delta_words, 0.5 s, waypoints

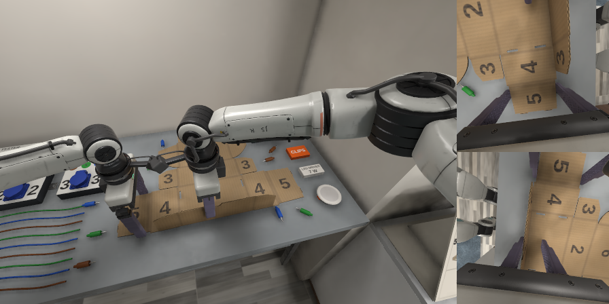R -52 492 284, 0 100 -1, -22 1 98, 45. L -242 534 287, 0 100 0, 23 0 -97, 121. Base. Camera 546, 0 72 70, 100 0 0

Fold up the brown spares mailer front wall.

R right 4 near 21 tipaway 2 tipleft 1 close 45 L down 1 tipaway 0 close 21 B500500500
